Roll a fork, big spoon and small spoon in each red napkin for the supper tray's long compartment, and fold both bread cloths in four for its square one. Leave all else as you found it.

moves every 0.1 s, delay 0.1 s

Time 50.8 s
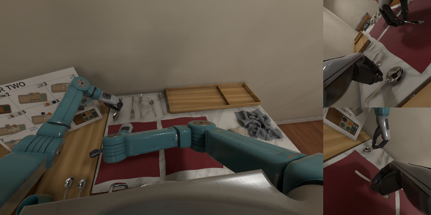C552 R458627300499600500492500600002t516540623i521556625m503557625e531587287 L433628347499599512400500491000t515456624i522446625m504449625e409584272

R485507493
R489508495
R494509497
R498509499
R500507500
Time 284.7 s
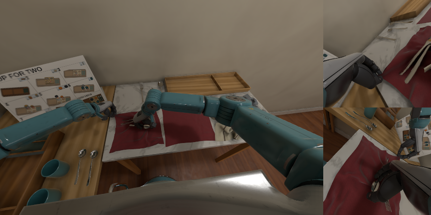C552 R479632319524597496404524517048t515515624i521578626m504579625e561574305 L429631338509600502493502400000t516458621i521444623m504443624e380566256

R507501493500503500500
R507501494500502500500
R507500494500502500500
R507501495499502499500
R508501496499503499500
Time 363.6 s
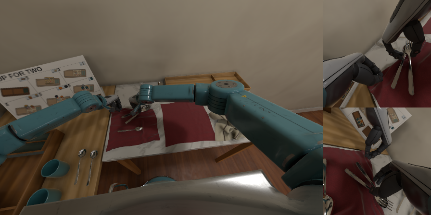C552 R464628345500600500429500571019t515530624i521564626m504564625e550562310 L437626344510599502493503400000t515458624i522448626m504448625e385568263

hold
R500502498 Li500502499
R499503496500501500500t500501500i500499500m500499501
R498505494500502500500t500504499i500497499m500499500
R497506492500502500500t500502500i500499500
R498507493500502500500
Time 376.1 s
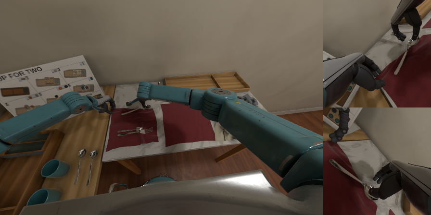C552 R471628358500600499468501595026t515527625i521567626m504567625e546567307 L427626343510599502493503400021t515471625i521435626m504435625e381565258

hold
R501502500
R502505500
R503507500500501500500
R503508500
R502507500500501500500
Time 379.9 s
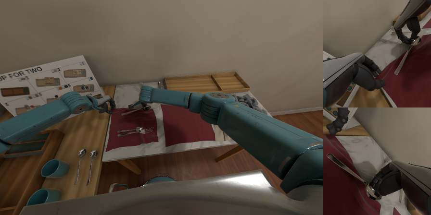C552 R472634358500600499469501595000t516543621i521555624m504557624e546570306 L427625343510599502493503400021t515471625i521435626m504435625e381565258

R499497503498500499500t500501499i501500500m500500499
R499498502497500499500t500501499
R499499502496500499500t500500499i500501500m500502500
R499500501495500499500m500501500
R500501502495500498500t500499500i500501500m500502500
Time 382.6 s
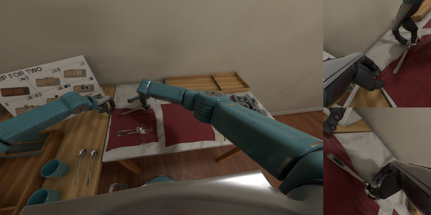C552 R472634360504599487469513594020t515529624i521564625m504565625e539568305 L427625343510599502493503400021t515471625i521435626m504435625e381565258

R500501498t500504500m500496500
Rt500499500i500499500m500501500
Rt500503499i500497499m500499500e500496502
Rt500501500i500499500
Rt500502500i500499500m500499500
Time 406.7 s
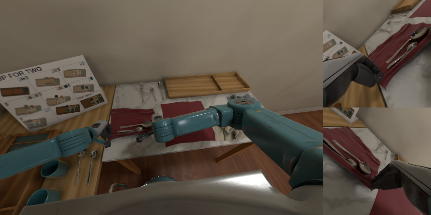C552 R494628316500600500486500599000t515543626i522552626m506551627e570575304 L433628306500600501514501401000t515457623i522448625m505449624e375568242

R500498507 L499498507m500509495
R500499507 L499499506
R500499506e500494503 L498499506
R500499506 L498499507
R500499507 L498499507
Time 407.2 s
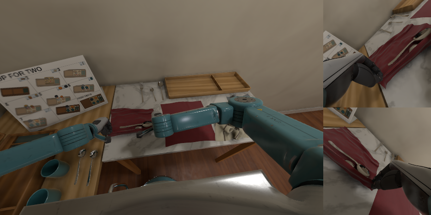C552 R494627319500600500486500599000t515543626i522552626m506550627e570574305 L432628310500600501514501401000t515457623i522448625m505449624e376568243

R499500507 L499500507
R499501507 L499501507
R500501507 L498501507
R500501507 L499501506
R500501507 L499501506
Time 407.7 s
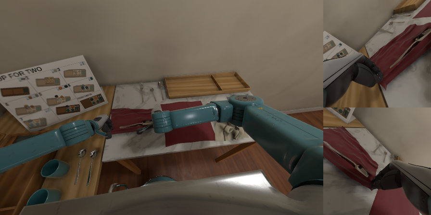C552 R493628323500600500486500599000t515543626i522552626m506550627e570573305 L432628314500600501514501401000t515457623i522448625m505449624e377568245

R499501506 L499501506
R499501505 L499500506
R500501504 L499500504
L499500502
hold
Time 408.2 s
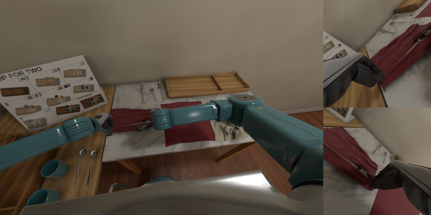C552 R493628326500600500486500599000t515543626i522552626m506550627e570573305 L432628316500600501514501401000t515457623i522448625m505449624e377569246

hold
hold
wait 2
R500500502 L499501501
R500501503 L499501503
R500502505 L499502504
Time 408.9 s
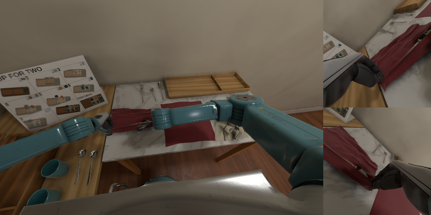C552 R493628326500600500486500599000t515543626i522552626m506550627e570573305 L431628317500600501514501401000t515457623i522448625m505449624e377569247

R499502506 L499502506
R499502506 L499502506
R500502506 L499502506
R500503506 L499503506
R499503506 L499504506
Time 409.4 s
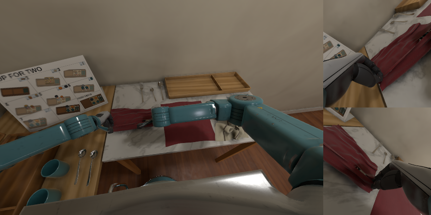C552 R493629329500600500486500599000t515543626i522552626m506550627e569572306 L431629320500600501514501401000t515457623i522448625m505449624e378569248

R499504505 L499504505
R500505504 L499505505
R500505504 L499505504
R500506504 L499505504
R499506504 L499505504
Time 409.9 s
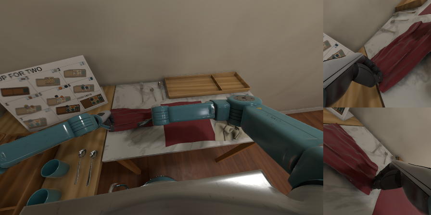C552 R492631331500600500486500599000t515543626i522551626m506550627e569573305 L431632322500600501514501401000t515457623i522448625m505449624e379571249

R499506504 L499506504
R500505503 L499505503
R500504502 L499503502
hold
L500501500
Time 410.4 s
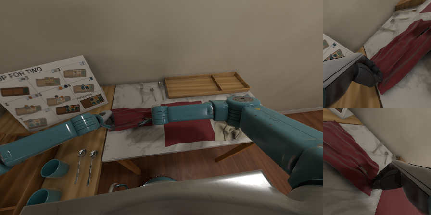C552 R492634333500600500486500599000t515543626i522551626m506550627e568574305 L431634324500600501514501401000t515457623i522448625m505449624e380572250

hold
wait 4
L499500501
R500501501t504534484i496477489m499487493 Lt503476488i498518491m500507496
R500500502t502516493i498490495m499496496 L499499502t502490496i499507496m499500499
R500499503t500505498i499496499m498498498 L499499503t500503501i500498500m499495501
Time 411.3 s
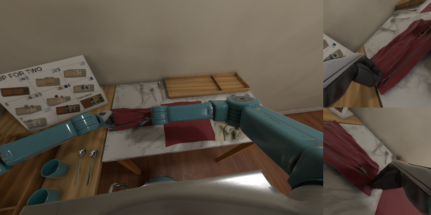C552 R492634333500600500486500599000t515542626i522551626m507550627e568574305 L431634324500600501514501401000t515457623i521448625m505449624e380572250

R500499503t499495499i499507501m497505499 L499499503t500511502i500492501m499490502
R500499503t500499499i499501499m498502499 L500498503t500509502i500495500m500494501
R501496503t500494498i499507498m499508499 L500496503t500512501i500491500m500492500
R501493503t500499499i499504498m499501500e501493504 L499493503t500503500i500498500m500498500
R501491503t501494499i500511498m500505500 L498491503t500506500i500494500m500494500
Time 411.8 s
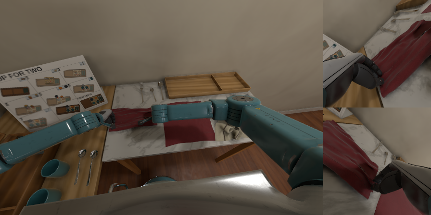C552 R492633335500600500486500599001t515539625i521553626m504555625e568573305 L430633326500600501514501401011t515466624i521440625m504440625e381571251

R501490505t500497500i500504500m500502500 L498491505t500502500i500498500m500498500
R497492510499500500500t500492501i500507501m501508500 L498493511499500500500t500505500i500494500m500495500e501494509
R493495516t500496501i500502501m500505500 L498495518498500499500t500502500i500498500m500498500
R489497521498500500500t500492500i500507500m500509500 L498497524498500499500t500505500i500495500m500495500
R487497524498500500500t500498500i500501500m500502500 L498498527498500500500t500502500i500498500m500498500
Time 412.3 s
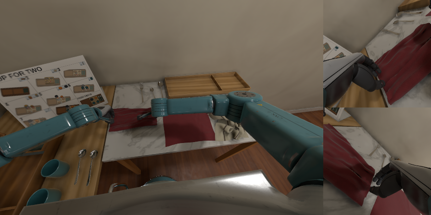C552 R491629339500600499486501599017t515531625i521563625m504563625e567570307 L429629330500600500514500401024t515472624i521434625m504434625e381569254

R485498525498500500500t500494500i500506500m500506500 L499498528498500500500t500505500i500495500m500495500
R486498524498500500500t500498500i500502500m500502500 L499498528498500500500t500503500i500498500m500498500
R489498520t500494500i500506500m500506500 L499499523t500504500i500497500m500497500
R492499514499500500500 L499499516499500500500m500498500
R496499507 L499499508
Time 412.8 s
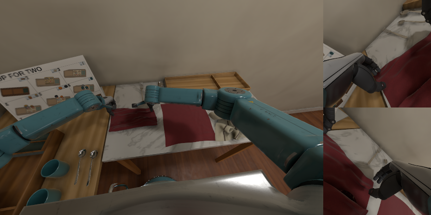C552 R483628352501600495486505599031t515524624i521570625m504571625e556567309 L428628345501600495514495401034t515478624i521429625m504429625e388569265

L499500503
R500500500
hold
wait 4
L500501500
hold
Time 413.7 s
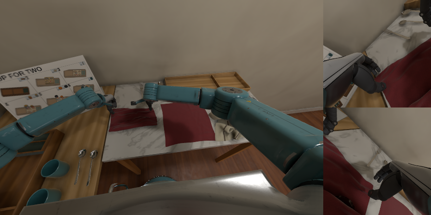C552 R483627353500600495486505599036t515522624i521572625m504573625e555567309 L428628346501600495514495401036t515479624i521428625m504428625e388569265

hold
hold
R499502500i500499500m500499500 L499502499i500499500
R499505501t500502500i500498500m500498500 L498505499t501501500m500499500
R498508502t501505500m500499500 L497507498
R498509502499500499500t500503500i500498500m500498500 L498508498t500502500i500499500m500498500
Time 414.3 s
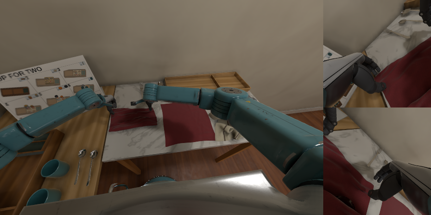C552 R482628353500600495486505599035t515522624i521571625m504572625e555567308 L428629346501600495514495401036t515479624i522427625m504427625e388570265

R498509502t501505499i500497499e494499500 L497509498
R498508502499500500500t501510497i500492498m500496499 L497509499t500501500
R499506502t500501500i501500500m501500500 L498507499
R499506500t500503500i500499500m500499500 L500505499
R500504500t499494501i500503501 L500504499
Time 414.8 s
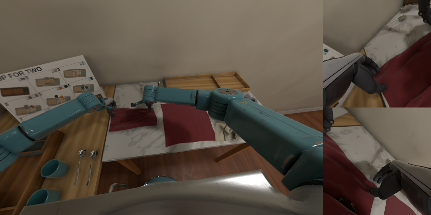C552 R481633354501600493486507599021t516531623i521565624m504569625e552568308 L426633345501600495514495401039t515480624i522426625m504426625e388571264

R500503500 L500504500
R500503501 L500503500
R500503500 L500502500
Li500499500
hold
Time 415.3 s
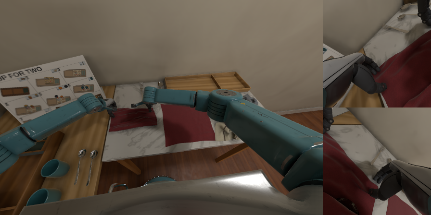C552 R481635354501600493486507599028t515525624i521568625m504568625e552569308 L426635345501600496514495401039t515480624i521427625m504426625e388572263

L500502500
hold
Lt500499500i499500500m500501500
L500502499t500493499i499503500m500502500
L500502498500500500500t501486497i500508499m500504499
Ri500501501 Lt501482496i500511498m500505499
Lt501490498i500507499
Rt500500501 L500501499t500494499i500505499m500504500
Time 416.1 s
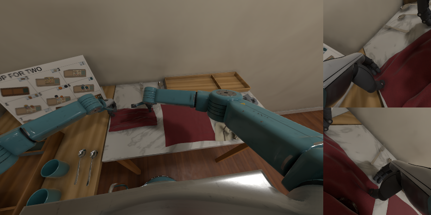C552 R481635354501600493486507599028t515525624i521568625m504568625e552569308 L426635345501600496514496401018t516466621i521436624m504431624e388572263

L500501498t500501501i500501500
Ri501501500 Lt499503502i500499501
Rt500502500i500499500m500498500 Lt499504502m500500501
Rt500505499i500496499m500499500 L500501499t500505501i500497501m500499501
R500501499t500502500i500499500m500498501 L500501498501500500500t500507501i500495501m500498501
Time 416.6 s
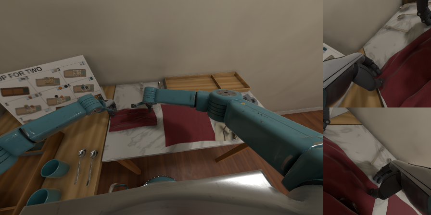C552 R481635354501600493486507599028t515525625i521568626m504568625e552569308 L426635344501600496514496401016t515466623i521437624m504434624e388572263

Ri500499500 Lt500508501i500494501m500497501
R500500499t500501500i500499500m500498500 Lt500504501i500497501m500500501
R500500499t500503499i500497499 Li500498501
R500500499t500501500i500498500 L500502499t500497499i500500501m500500501
R500500499m500499500 Lt500491498i500503499m500501499
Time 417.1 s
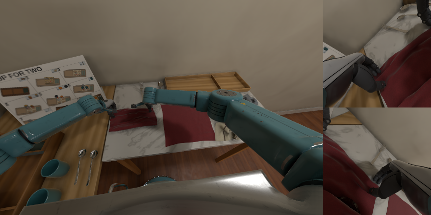C552 R481635354501600493486507599022t515529624i521565625m504566625e552569307 L426635344501600497514497401025t515474624i521434625m504433625e387572262

Rt500501500i500499500m500497500 L500502498t501487497i500507498m500503499
R500500499t501505499i500497499m500498499 L501502498t502482495i500511497m500506498
R501500499t500502500i500499500m500498500 L501501498t502483495i500510497m500506499
Rt500504499i500497499 Lt499508503i500496502m500498501
Rt501509497i500494498m500497499 Lt499505502i500498501m500499501
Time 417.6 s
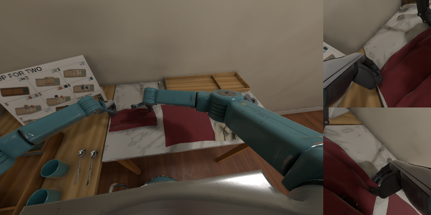C552 R482635353501600493486507599016t515532624i521562625m504563625e553569307 L427635343501600497514497401001t517456620i521443623m504438623e387572261

R500500499t502519493i499487496m500493497 L500500499t500499500i500503500m500502500
R500500498t502521492i499487496m500492497 L500501499501500500500t500496499i500503500m500502500e498497500
Rt501514494 L500501499t500500501i500500501
Rt501508497 Lt499504502
Rt501502501i500495499m500500501 Lt499504502m500500501
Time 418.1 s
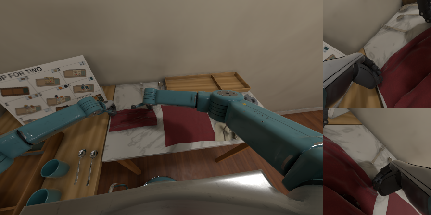C552 R482634352501600493486507599000t516547619i520554623m504555622e553569307 L427635342501600498514498401003t516459622i521443624m504439624e386571261

Rt501498502i500497500m500501502 Lt500503501i500498501
Rt501496502i500498500 Lt500502501
Rt501496502
Rt500488503i500506501m500505501
Rt500489503 Lt500501500
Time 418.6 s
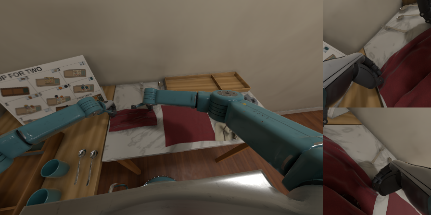C552 R482635352501600493486507599000t515541622i521555624m504557624e553569307 L427635342501600498514498401008t515464624i521442625m504440625e386571261

hold
L500501498501500500500t500502501i500497501
L500501497502500500500i500498501m500500501
L500501497502500500500
Lt500496500i500503500m500503500
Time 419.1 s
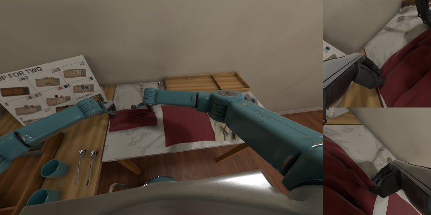C552 R482635352501600493486507599013t515533624i521561625m504561625e553569307 L427635342501600500514500401010t515465624i521441625m504439625e386572260

L500502498t500495500i500505500m500505500
L500502498500500501500t500495500i500505500m500505500
Lt500494500i500505500m500505500
Lt500494500i500506500m500505500
Lt500493500i500506500m500505500
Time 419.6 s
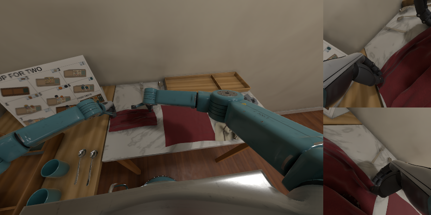C552 R482634352501600493486507599013t515533624i521561625m504561625e553569308 L427635341500600500514500401000t515460625i521446626m504445625e385572260

Lt500493499i500507498m500505500
Lt500496499m500506500
Lt501483495i499510497m500504498
Lt502470488i498518492m501507495
Ri500501500m500501500 Lt504458479i497526487m501511492
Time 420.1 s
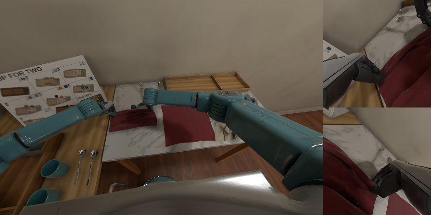C552 R482635352501600493486507599013t515533624i521561625m504561625e553569307 L427635341500600501514500401000t515459626i521447626m504449626e385572260

L500501500t505458479
R499498501t500499500i500501500m500501500 L500500501
R499497501m500501500 L500498501t504459479
R500496501t500498500i500501500m500501500 L500496502m496513493
R500496501m500501500 L500495502
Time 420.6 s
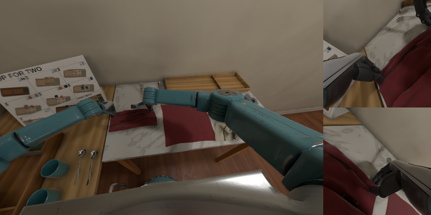C552 R482634352501600493486507599015t515532624i521562625m504562625e553569307 L427634341500600500514500401000t517458626i522447627m509448626e385571260

R500495501t500498500i500502500m500502500 L499495502
R500495501501500500500 L499494503
R501495501t500497500i500503500m500503500 L499494505
R501494501502500500500t500498500 L498494506
R501493502502500500500t500497500i500503500m500503500 L497494507
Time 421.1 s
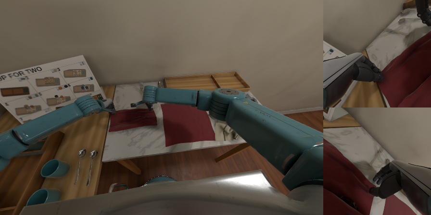C552 R482631353501600494486506599021t515529624i521565625m504565625e553568308 L426631343500600500514500401000t516458626i522447626m509448626e385570261

R501493502502500500500 L498494507
R501494501502500501500t500497500i500503500m500503500 L498494506
R501494501502500501500 L498494506
R501494501502500500500t500498500i500502500m500502500 L497494506
R500495501502500500500 L498496504
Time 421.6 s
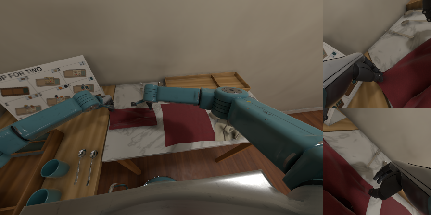C552 R482627354500600498486502599028t515525624i521568625m504569625e555567309 L425628347500600500514500401000t515458626i522448626m509447626e386569263

R500496501 L498497503
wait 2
L500500500
hold
R500501500
R498503500499500500500 L500500499
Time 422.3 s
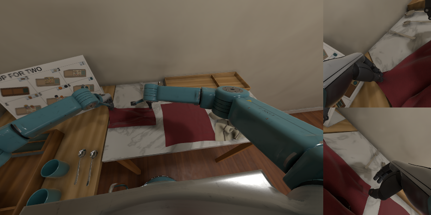C552 R482626354500600500486500599030t515525624i521569625m504569625e556566309 L425627348500600500514500401000t514458626i522449626m509447626e386568263

R497506500497500500500 L500500498
R496508500495500499500 L500500498
R496510500494500499500 L500500498
R495511500494500499500 L500500498
R496510500495500500500 L500500497
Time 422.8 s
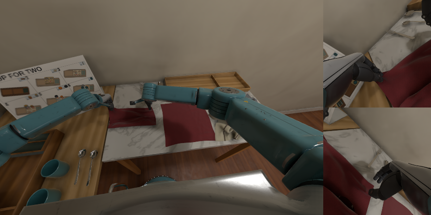C552 R481629354501600493486507599030t515525624i521569625m504569625e552567308 L425627347500600500514500401000t514458626i522449626m509447626e386568263

R497507500497500500500
R499506500 L501500498
R500505500 L501500498
R500504500500500500500
R500503500 L500500499
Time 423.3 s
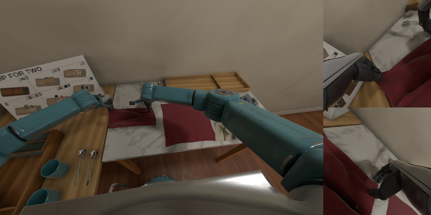C552 R480634354501599488486512598030t515525624i521569625m504569625e549569307 L425627346500600501514501401000t514458626i522449626m509447626e385569262

R500502500 L500500499
R500501500 L500500499
hold
hold
R500500499499500500500t500501500i500499500m500499500
Rt501503500
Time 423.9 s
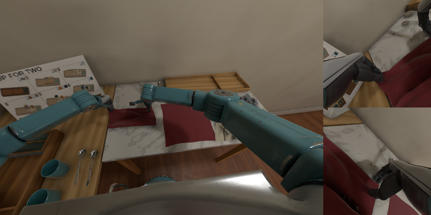C552 R480634354501599488486512598030t515525624i521569625m504569625e549569307 L425627345500600500514500401000t514458626i522449626m509447626e385569262

Rt501508498i500496499m500498499
Rt501513497i500492498m500496499
R500500499499500500500t502521493i500486496m500493498
R500500498t502521493i500486496m500492498
Rt501514495i500491497
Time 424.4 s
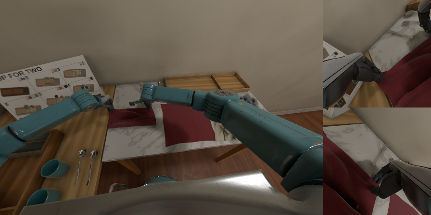C552 R480634354501599487486513598010t516538621i521561623m504565624e549569307 L425627345500600500514500401000t514458626i522449626m509447626e385569262

Rt498485505i500508503m500502502
R500501499499500499500t499487505i500506503
Rt499485505i500507503
R500500499499500500500
Rt500498501i500500501m500498500e501496501
